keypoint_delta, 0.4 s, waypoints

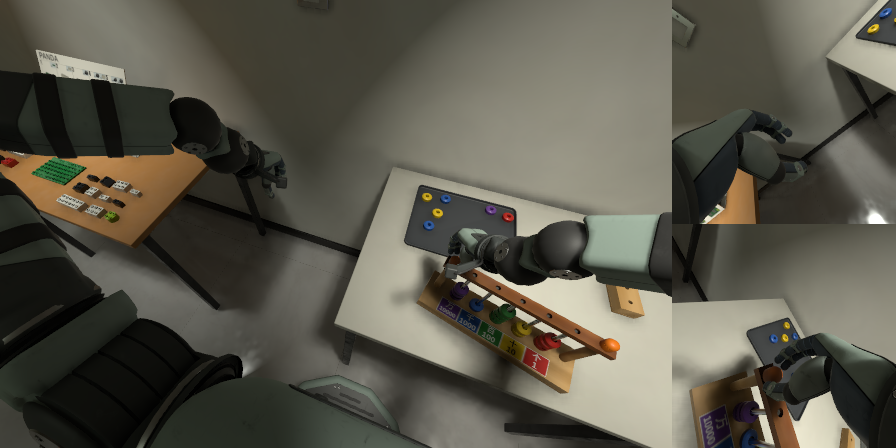R 261 526 282, 0 100 0, 7 0 100, 27, tips 13 19 105, 20 59 106, 5 60 105, -8 34 56. L -137 453 429, 0 100 1, -22 1 -97, 38, tips 13 -14 104, 20 -64 106, 5 -65 105, -8 -34 55. Base. Head 21 54. Camera 692, 0 81 58, 100 0 0

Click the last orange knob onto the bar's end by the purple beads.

R500505500503500525499500474t500508500i500493500m500491500r500500500 L500500500497500496501500504t500500500m500500500r500501499 B500500500 E499500
